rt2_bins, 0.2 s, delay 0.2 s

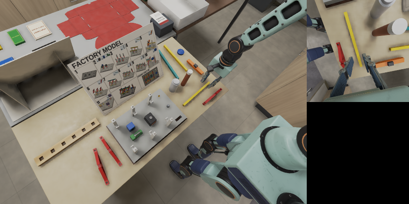R 383 -151 80, 0 0 -100, 100 5 0, 36. Base. Camera 295 400 741, 24 -32 -92, -63 -77 10

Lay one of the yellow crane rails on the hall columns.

0 128 129 118 128 128 129 189 128 128 128
